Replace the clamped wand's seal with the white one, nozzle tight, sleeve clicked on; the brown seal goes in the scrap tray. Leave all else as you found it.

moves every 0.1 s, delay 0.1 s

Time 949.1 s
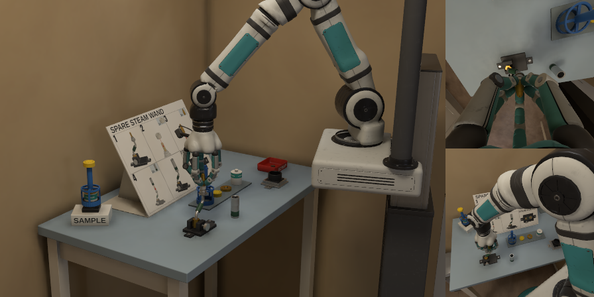C518 R486665694500600500599500487016t500484647i515495647m510513647r491513647l485495647e560531701

Rt500505497i494502496m496495496r504494496l507502495
R501500501t500512494i486505491m491488491r509488491l515505490
Rt500516492i481506487m489485487r512484487l520507486
Rt500512494i485505490m491488490r510487490l516505490
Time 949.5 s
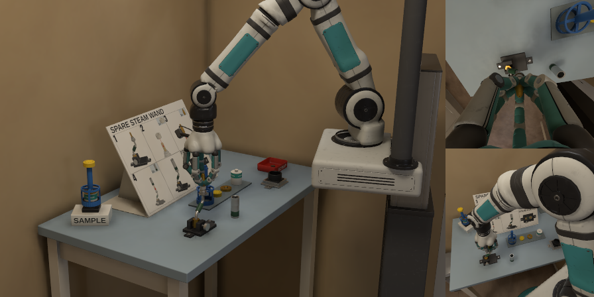C518 R486665695500600500599500487012t500485646i514496646m508511646r492511646l486496647e559532701

R501499501500505500500m491488491
R501499501500524500500i486504491
R501499501500543500500
R501499501500552501500i485505491m490488491l517504490
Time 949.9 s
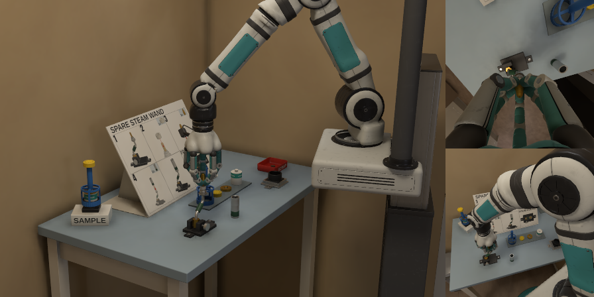C518 R486665694500600500593500464012t500486646i513495646m509511646r492511646l486496646e559532701

R501499501500554501500t500514492i482507488m488485488r512484487l520505487
R501499501500554500500t500515490i480508486m486484486r513482485l522505485
R501499501500554500500
R501499501500554500500t500515491
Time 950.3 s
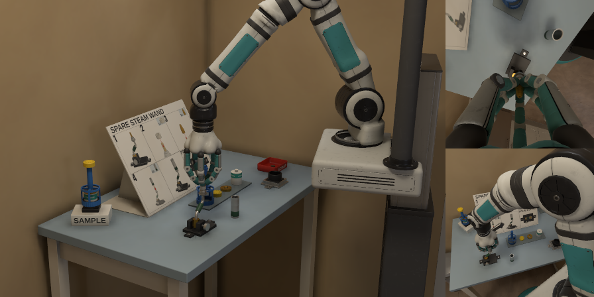C518 R486665694500600500549500413011t500486646i513496646m509511646r492511646l487497646e559532701

R502498501500554500500r512482486l522504486
R501498501500553500500
R501499501500553500500
R502499501500554500500
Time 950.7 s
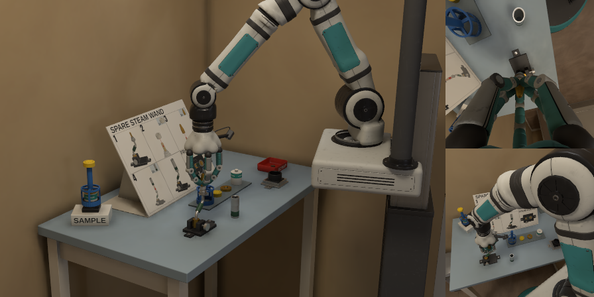C518 R486665694500600500463500407011t500486646i513496646m508511646r492511646l487497646e559532701

R502499501500554500500
R501499501500554500500
R502499501500554500500
R502498501500553501500i481508487r513482485
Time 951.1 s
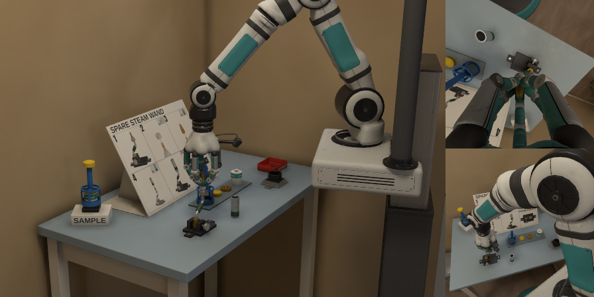C518 R486665694500600500412500453011t500486646i513496646m508511646r492511646l487497646e559532701

R502499501500553501500
R502499501500554500500
R501499501500554500500
R501499501500554500500
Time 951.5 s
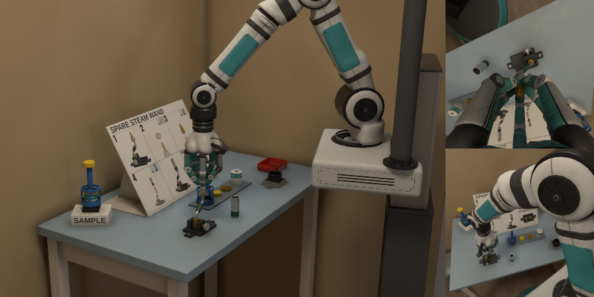C518 R486665695500600500408500539011t500486646i513496646m508511646r492511646l487496646e559532701

R502499501499554500500
R502499501499553500500
R501499501500553500500
R501499500501554500500
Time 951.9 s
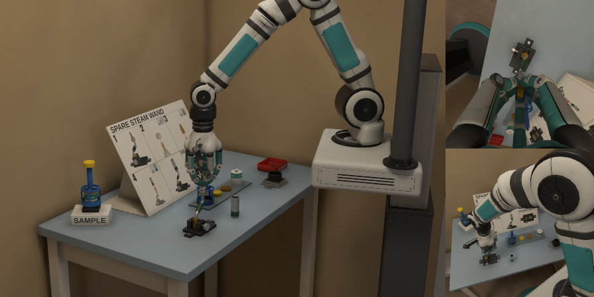C518 R486665695500600500463501593011t500486646i513496646m508511646r492511646l487496646e559532701

R501499500500554500500i481509487m485485487l521504487
R501499501500554501500
R501499501500554501500
R501499500500553500500
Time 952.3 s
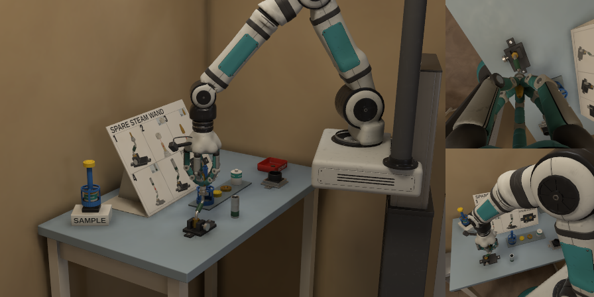C518 R486666695500600500541500591011t500486646i513496646m507511646r492511646l487496646e559532701

R501499501500553500500
R501499501500553500500t500516490i481508487m487483486
R501499501500538500500
R501499501500517500500
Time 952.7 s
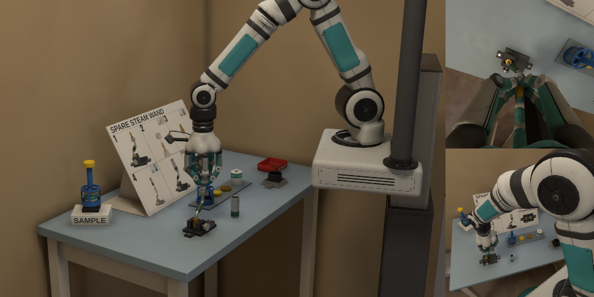C518 R486666695500600500593500537011t500486646i513497646m507512646r492511646l487496646e559532701

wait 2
R501498501t500515491i483507489m488485488r512484487l519504488
Rt500507496i492503495m494493495r506492495l509502495
Rt500499500i500500501m499500500r501500500l501500500
R501498501500496500500i501500500m500501500r500501500l499500500
R501498501500478500500t500499500m500501500
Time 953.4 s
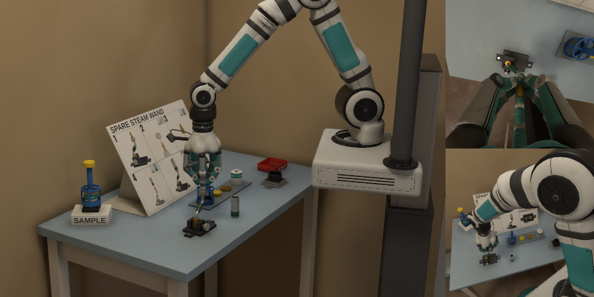C518 R486665695500600500595500530013t500485646i514496646m508512646r491512647l486496647e559532701

R501499500500458500500i501500499m500500499r500500499l500500499
R502499500500449500500t500499499i502499499m501501499r500501499l499500499
R502499501500447500500t500497499i503498499m502502499r499502499l497499499
R501499501500446500500t500497500m503502500
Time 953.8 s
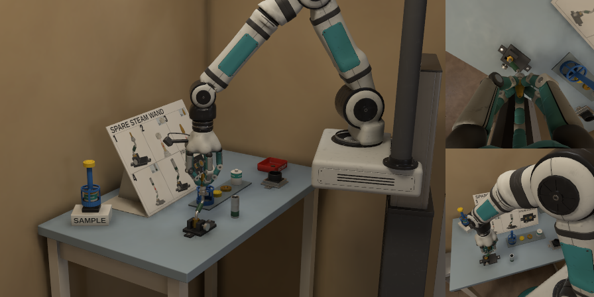C518 R486665694500600500568500573016t500484646i516496646m509514646r490513646l485495646e559532701

R501499501499446500500m502502500r498502500
R501499500499446500500i501499501m501501501
R501499501500447500500m501501501r499501501l499499501
R501499501500447500500r499501501
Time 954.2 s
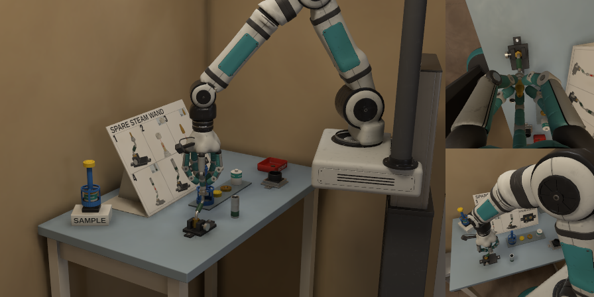C518 R486665695500600500495500600022t500481646i518495645m511516646r489515646l482495646e559532701

R501499501500446500500
R501499501500446500500
R501499500500446500500t500499500
R501499500499447500500
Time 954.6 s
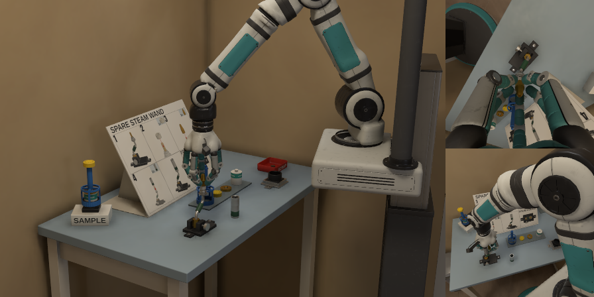C518 R486665695500600500432500574023t500481646i519494646m511516647r488516647l481494647e559532701

R502499501499447500500
R502500501500446500500
R501500501500446500500
R501499501500446500500
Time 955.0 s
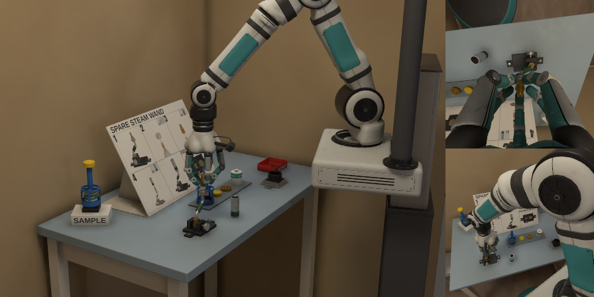C518 R487665695500600500400500493024t500480646i518494646m511516647r488516647l481494647e559532701

R501499501500447500500
R501499500500447500500
R501499500500446500500
R501499501500446500500
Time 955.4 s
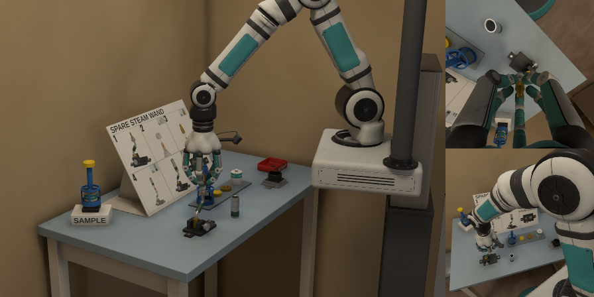C518 R486665695500600500435500424024t500480646i518494646m511516647r488516647l481494647e559532701

R501499501500447500500
R501499501500447500500
R501499501500446500500
R501499501500446500500
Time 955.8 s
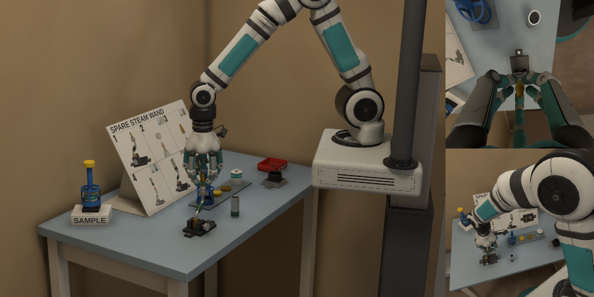C518 R486665695500600500498500400024t500480646i518494646m511516647r488516647l481494647e559532701

R501499500499446500500
R502499500499446500500
R502499501500447501500
R501499501500447501500
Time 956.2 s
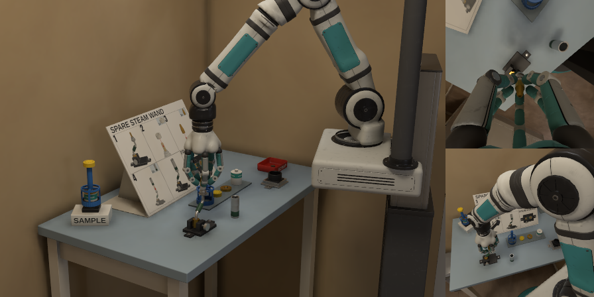C518 R486665694501600500571500429024t500480646i518494646m511516647r488516647l481494647e559532701

R501499501500460500500
R501500501500481500500
hold
hold
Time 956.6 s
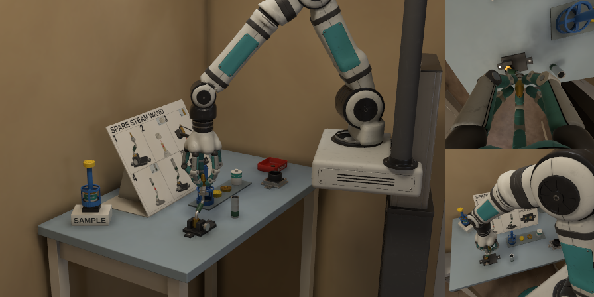C518 R486665695500600500599500487024t500480646i518494646m511516647r488516647l481494647e559532701

Rr501500500
Rt500503501i497501501m498497500r503497500l504501500
Rt500504501i496501501m497496500r503496500l505502500
Rt500504500i495501500m497496500r503496500l505502500
Rt500506500i494502500m497495500r503495500l506502500
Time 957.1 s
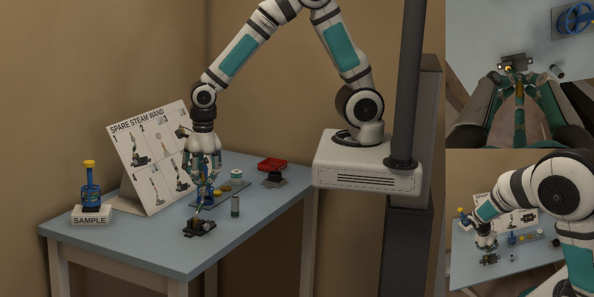C518 R486666695500600500599500487019t500482647i517495647m510515647r490514647l483494647e559532701

Rt500506500i494502500m497495500r501499500l506502500
Rt500501499i497501498m499498498r502497498l503501498
Rt500506495i489504493m493491493r507490493l511504493
Rt500512491i481506486m488484487r512483487l519506486
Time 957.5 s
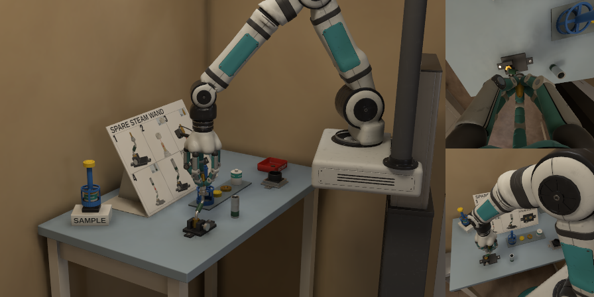C518 R486665695500600500599500487014t500485648i514496648m509512648r491513648l486495649e559532701

Rt500516490i477507484m486481485r514480484l523508484
Rt500515491
R501498501500514500500r514482485l522507485
R501498501500535500500m486483486
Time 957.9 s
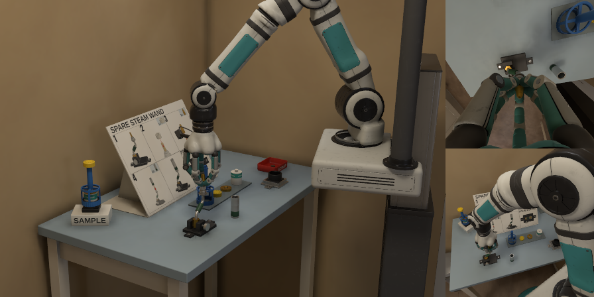C518 R486666695500600500599500487011t500486646i513496646m508511646r491511646l487496647e559532701

R501498501500549500500i479507485
R501498501500553500500
R501498501500554500500
R501498500500554500500
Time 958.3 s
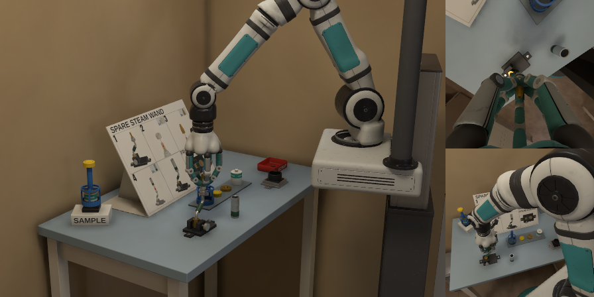C518 R486666695500600500573500431011t500486646i512496646m508510646r492511646l487496647e559532701

R501498500500554501500
R501498501500554501500t500514492m485484486l523505485
R501498501500554500500
R501498501500553500500
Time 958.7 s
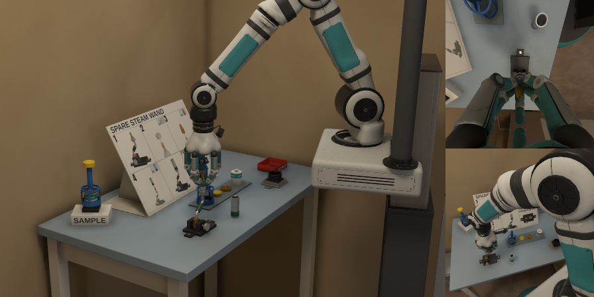C518 R486666695500600500511500401011t500486646i513496646m509510646r492511646l487496647e559532701

R501498501500553500500
R501498501500554500500
R501498501500554500500
R501498501500554500500
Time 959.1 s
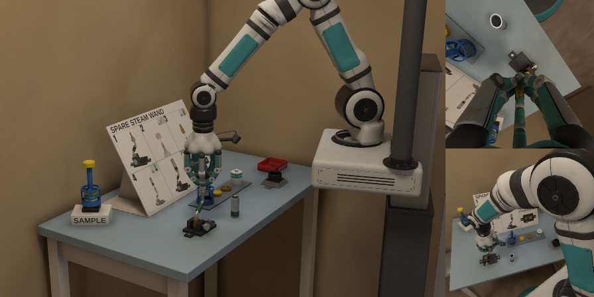C518 R486666694500600500430500429011t500486646i513496646m508511646r492511646l487496647e559532701

R501498501500554500500
R501498501500554500500
R501498501500553501500
R501498501500553501500
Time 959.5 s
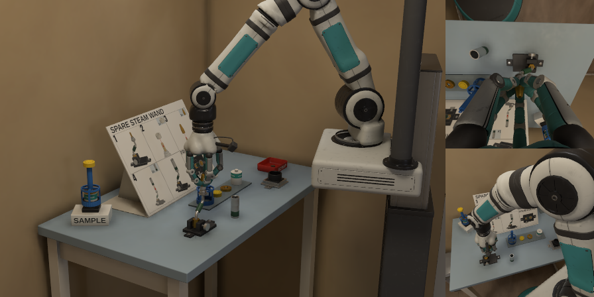C518 R486666694500600500400500501011t500486646i513496646m508511646r492511646l487496647e559532701

R502498501500554500500m484485486r514483486
R502498501500554500500
R502498501500554500500
R502498501500553500500
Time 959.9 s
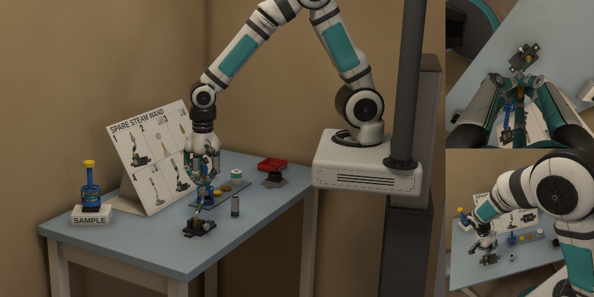C518 R486666694500600500431500572011t500486646i513496646m508511646r492511646l487496647e559532701

R502498501500553500500
R502498501500554501500
R502498501500554501500
R502498501500554500500
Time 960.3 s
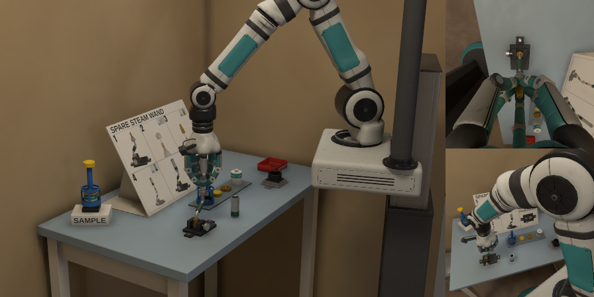C518 R486666695500600500503500600011t500486646i513496646m508511646r492511646l487496647e559532701

R501498501500554500500
R501498501500554500500
R502498500500553500500
R502498500500547500500
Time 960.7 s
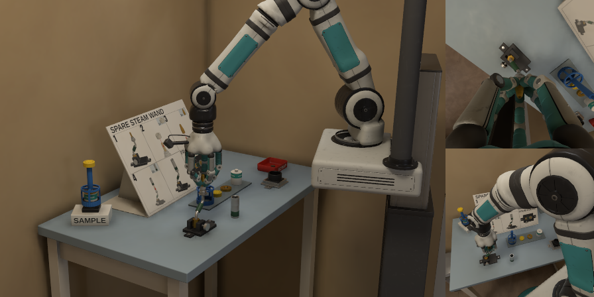C518 R486666695500600500573500568011t500486646i513496646m508511646r492511646l487496647e559532701

R502498501500527500500
R501498501500509501500
hold
R501498500500500500500
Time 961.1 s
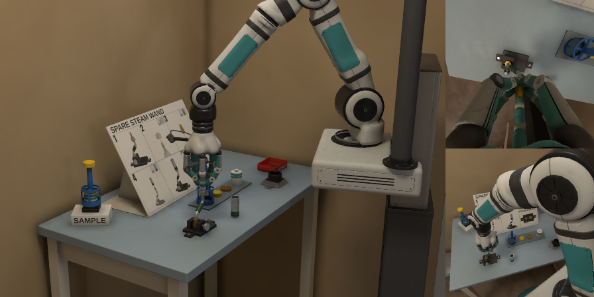C518 R486666695500600500595500530011t500486646i513496646m508511646r492511646l487496647e559532701

hold
Rt500513492r513483487l522505485
Rt500508496i487504493m490491493r508490493l514503492
R502497501t500502499i497501498m498498498r502498498l503501498
Rt500499500i501500500m500501500r500501500l499500500
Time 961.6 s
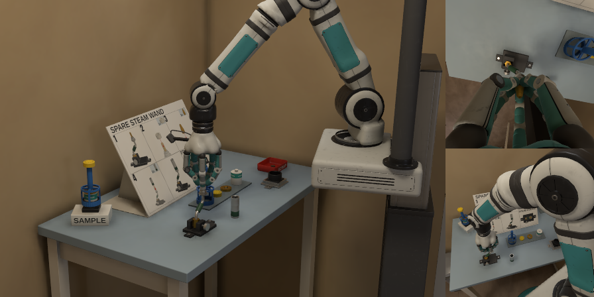C518 R486666695500600500595500530012t500486646i513496646m508511646r492511646l487496647e559532701

hold
R501498501500493500500t500500499i500500499m500500499r500500499
R501498501500474500500t500500499i500500499m500501499r500500499l500500499
R501499500500456500500t500497499i503499499m502503499r498503499l497499499
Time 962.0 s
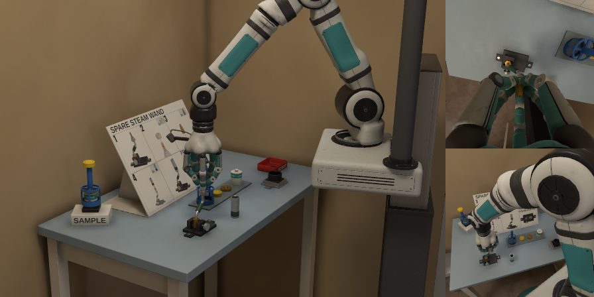C518 R486666695500600500594500534016t500484646i515495647m509513647r491513647l485495647e559532701

R501499500500449500500t500496500
R501499501500448500500t500497500i503499500m502502500l497499500
R501499501499447500500
R501499501499447500500m501501501r499501501
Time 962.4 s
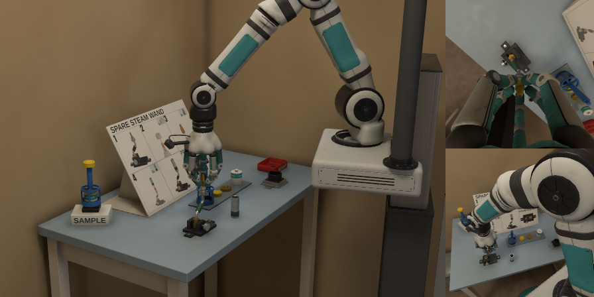C518 R486665694500600500550500586022t500480646i517495646m511515646r489515646l482494646e559532701

R501499501500448500500t500500501
R502499501500448500500l499500500
R502500500500447500500
R501500501500447500500
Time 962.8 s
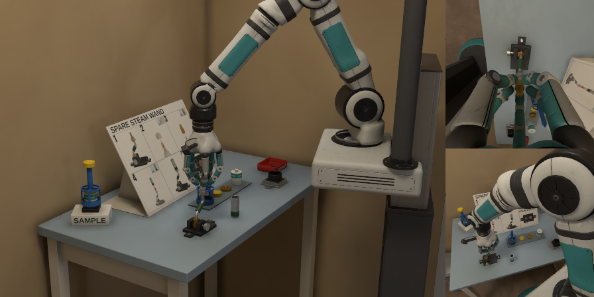C518 R486665695500600500475500597024t500480647i518494646m511516647r488516647l482494647e559532701

R501499501500447500500
R501499501500447500500
R501499501500448500500
R501499500500448500500
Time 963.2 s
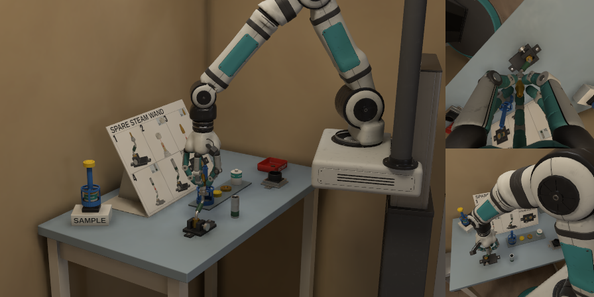C518 R486666695500600500414500551024t500480647i518494646m512516647r488516647l481494647e559532701

R501499500500447500500
R501499501500447500500
R501499501500457500500
R501499501500478500500
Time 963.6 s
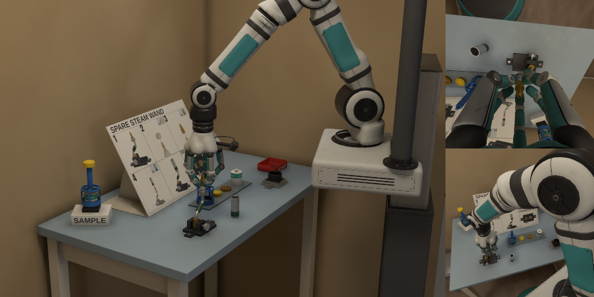C518 R486666694500600500403500475024t500480647i518494646m512516647r488516647l481494647e559532701

hold
hold
R502499501500500500500t500502500i499500500m499499500r501499500l501500500
Rt500505500i496501500m497496500r503496500l504501500
Rt500505500
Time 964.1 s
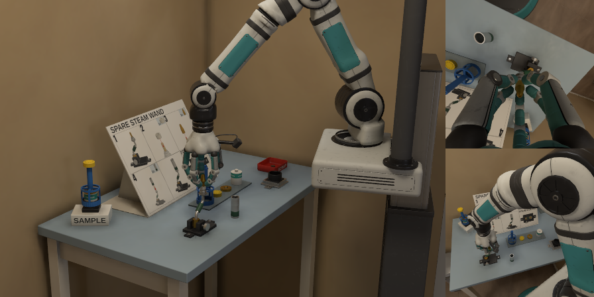C518 R486666695500600500410500457023t500481647i518494646m511516647r488516647l481494647e559532701

R501499500t500506500i496501500m497495500r503495500l505502500
Rt500506500i495501500m497495500r503495500l505502500
Rt500501499i495502500m500499499r501499499l505502500
Rt500505497i496502497m496495496r504495496l505502497
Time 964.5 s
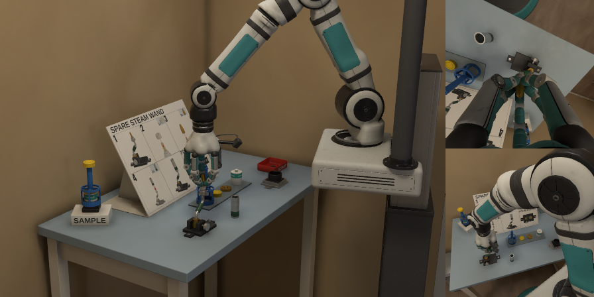C518 R486666694500600500410500457014t500486648i515495647m509513648r490513648l485495647e559532701

Rt500513492i485505490m489485489r511485489l515505490
Rt500520487i476508481m484477481r517477481l525508481
Rt500522485i473509479m482475478r518475478l527509478
R501499501499502500500t500522486m483476479r518476479l526509480
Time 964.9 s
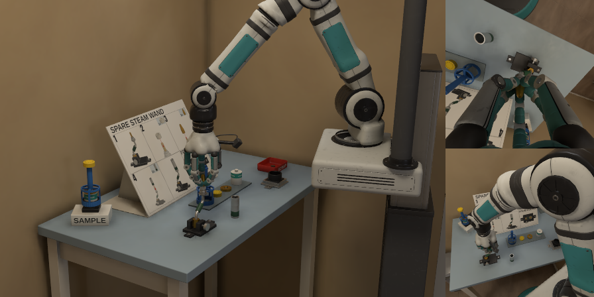C518 R486666695500600500410500457012t500487647i513496646m508512646r491512647l487496646e559532701

R501499501499519500500t500521486i474508480
R501498500500538500500
R501498500500548500500r517476479
R501499501500550500500
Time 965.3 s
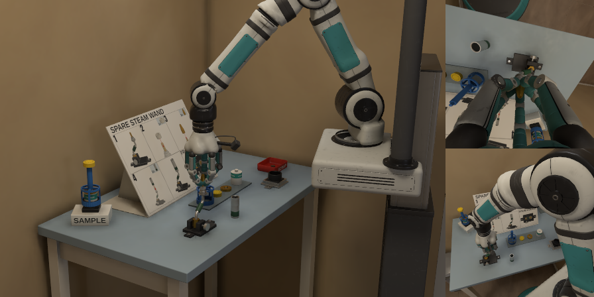C518 R486666695500600500403500475011t500487646i513496646m508511646r492512646l488496646e559532701

R501499501500551500500
R501498501500551500500
R501499501500551500500
R501499501500551500500
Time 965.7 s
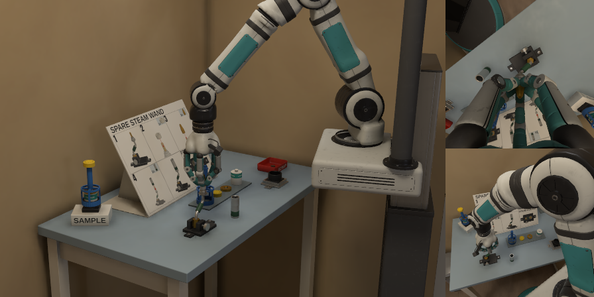C518 R486666694500600500416500555011t500487646i513495646m508511646r492512646l488496646e559532701

R501499501500551500500
R501499501500550500500
R501499501500550500500
R501499501500550500500i474510480m481477479r516475479
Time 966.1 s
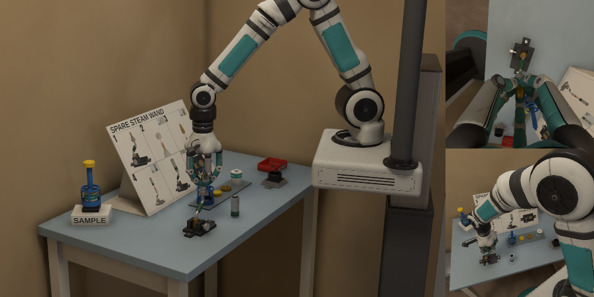C518 R486666694500600500468500595011t500487646i513495646m509511646r492512646l488496646e559532701

R501499501500544500500m479479479l526505481
R501498501500537500500t500519488i479514483m478483482r511475482l525500483
R501498501500531501500t500515491i485514488m480490487r505479487l520496489
R501498501501525501500t500516490i484515487m478489486r505477486l521495487
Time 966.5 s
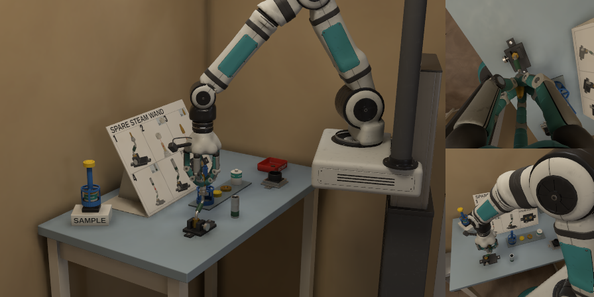C518 R486666694501600499540500592011t500487646i511492645m512507646r496513646l487501645e559532701

R501498501500515500500t501518489i482516485m476487484r506475484l525495485
Rt501521487i479518482m474485481r508473481l528495482
Rt501521486i478518481m473484480r508471480l529496481
Rt501521486i478519481m473485479
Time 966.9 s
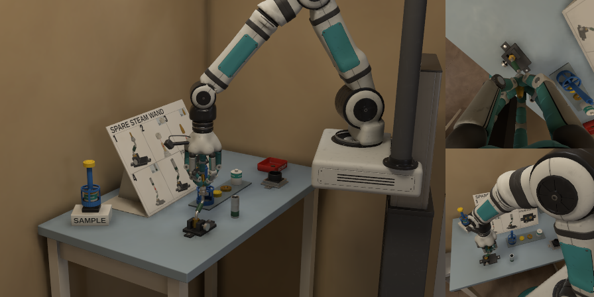C518 R486666694500600500560500580011t500487646i511492645m512507646r495513646l487499645e559532701

Rt501517489i481513485m478485483r509476483l522504485
R503498501t500507497i494505496m492494495r504489495l506505497
Rt500499500i502499500m502499500r502500499l497503501
Ri502499500m502500500r501500499
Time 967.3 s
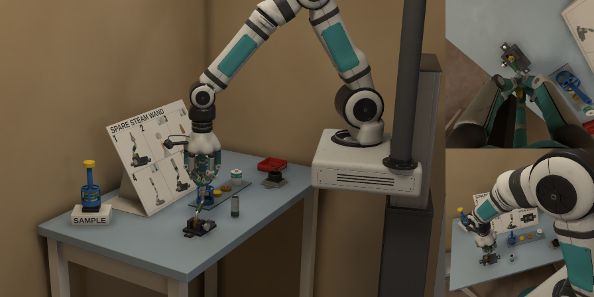C518 R486666695500600500560500580011t500488646i509493644m510508646r494514647l491489644e559532701

R503498501t500499499i502500500m501501500r500500499l497502500
Rl498503500
R502498501t500498500i502500500m501502500r498501500l496503500
R501493501t500494499i507500500m502507499r495504500l493501500
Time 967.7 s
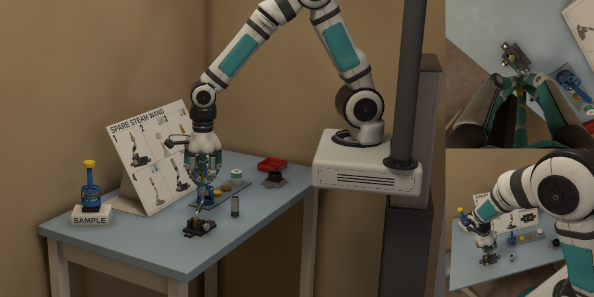C518 R486666694500600500560500580016t500485647i513491646m514509647r494515646l487490646e559532701

R501487501t500489499i513500500m503511499r492506500l488500500
R503477502500502500500t500488499i515499500m504512500r491508500l487498500
R506471504500505500500t500491500i511499501m503510501r492507500l489498501
R518476514500509500500t500495501i505499501l494499501
